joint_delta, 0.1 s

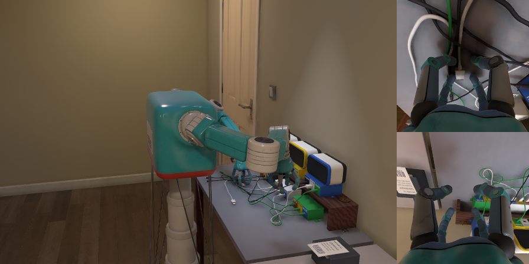R joints 43 84 -45 135 78 -81 11, 348 -331 215, 16 2 -99, 62 78 12, 55, tips 0 -34 123, 34 0 123, 0 34 123, -34 0 123. L joints 59 49 -90 108 63 -60 -44, 364 187 14, 2 -10 -99, 52 85 -7, 45, tips 0 28 123, 25 0 122, 0 -30 124, -29 0 123. Torso joints 508. Base. Camera -275 -1568 816, 22 94 -27, 97 -23 -1

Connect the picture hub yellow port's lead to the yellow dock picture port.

R501500500500500499500500t500499500i500500500m500500500r500500500 L499499499499499499502499t500500500i506500502m500501500r500500500 B500500500
